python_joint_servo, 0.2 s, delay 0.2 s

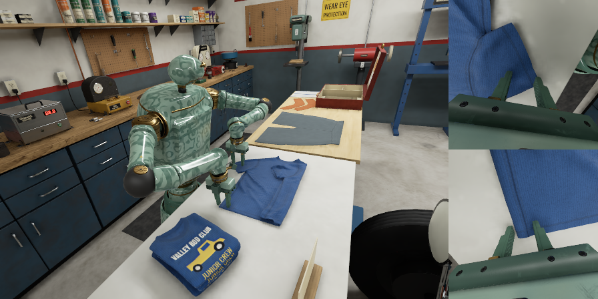R joints 92 54 -97 128 -137 97 -43, 419 -205 14, 4 1 -100, 100 1 4, 37. L joints 89 35 -98 137 104 -106 48, 334 111 14, 0 0 -100, -100 -1 0, 43. Torso joints 237. Base. Camera 822 -821 631, -46 76 -45, 87 48 -8
right.servo_j([1.604, 0.935, -1.691, 2.242, -2.394, 1.693, -0.755])
right.gripper.move(0.037)
left.servo_j([1.548, 0.611, -1.710, 2.399, 1.810, -1.858, 0.838])
left.gripper.move(0.043)
torso.move(0.237)
base.move(0.000, 0.000, 0.000)

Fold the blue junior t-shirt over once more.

right.servo_j([1.601, 0.929, -1.691, 2.229, -2.392, 1.688, -0.760])
right.gripper.move(0.031)
left.servo_j([1.547, 0.611, -1.710, 2.389, 1.804, -1.858, 0.829])
left.gripper.move(0.036)
